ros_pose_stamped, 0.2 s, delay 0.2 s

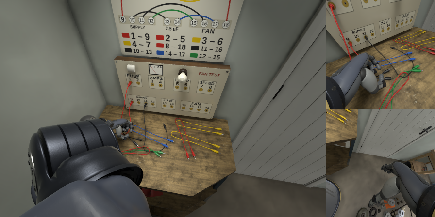R 360 -193 160, -14 -6 -99, 98 10 -14, 96, tips 15 -12 123, 21 106 124, 4 106 125, -13 107 122, -28 104 102. L 255 504 83, 22 -44 -87, -89 -46 1, 6, tips 17 -32 106, 18 -63 108, 6 -43 74, -10 -40 66, -21 -39 60. Base. Head 49 46. Camera 103 61 728, 46 53 -72, 76 -65 0
right_pose: {position: {x: 0.3605, y: -0.1926, z: 0.1599}, orientation: {x: -0.667, y: -0.741, z: 0.068, w: 0.031}}
right_gripper: {position: 0.0960}
right_thumb: {thumb_x: 0.0150, thumb_y: -0.0121, thumb_z: 0.1231}
right_index: {index_x: 0.0211, index_y: 0.1057, index_z: 0.1242}
right_middle: {middle_x: 0.0040, middle_y: 0.1063, middle_z: 0.1253}
right_ring: {ring_x: -0.0125, ring_y: 0.1067, ring_z: 0.1216}
right_little: {little_x: -0.0281, little_y: 0.1044, little_z: 0.1022}
left_pose: {position: {x: 0.2552, y: 0.5040, z: 0.0827}, orientation: {x: 0.827, y: -0.502, z: 0.213, w: 0.134}}
left_gripper: {position: 0.0063}
left_thumb: {thumb_x: 0.0172, thumb_y: -0.0316, thumb_z: 0.1061}
left_index: {index_x: 0.0178, index_y: -0.0626, index_z: 0.1077}
left_middle: {middle_x: 0.0060, middle_y: -0.0433, middle_z: 0.0741}
left_ring: {ring_x: -0.0100, ring_y: -0.0401, ring_z: 0.0662}
left_little: {little_x: -0.0210, little_y: -0.0386, little_z: 0.0597}
base: {forward: 0.0000, left: 0.0000, turn_left: 0.000}
head: {pan: 0.860, tilt: 0.799}

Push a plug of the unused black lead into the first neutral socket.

right_pose: {position: {x: 0.3606, y: -0.1927, z: 0.1598}, orientation: {x: -0.667, y: -0.741, z: 0.067, w: 0.032}}
right_thumb: {thumb_x: 0.0149, thumb_y: -0.0120, thumb_z: 0.1231}
right_ring: {ring_x: -0.0126, ring_y: 0.1067, ring_z: 0.1216}
left_pose: {position: {x: 0.2701, y: 0.5023, z: 0.0418}, orientation: {x: 0.887, y: -0.395, z: 0.218, w: 0.101}}
left_gripper: {position: 0.0067}
left_thumb: {thumb_x: 0.0173, thumb_y: -0.0316, thumb_z: 0.1061}
left_index: {index_x: 0.0174, index_y: -0.0618, index_z: 0.1084}
left_middle: {middle_x: 0.0060, middle_y: -0.0440, middle_z: 0.0742}
left_ring: {ring_x: -0.0101, ring_y: -0.0400, ring_z: 0.0661}
left_little: {little_x: -0.0207, little_y: -0.0386, little_z: 0.0597}
base: {forward: 0.0002, left: 0.0000, turn_left: 0.000}
head: {pan: 0.857, tilt: 0.798}
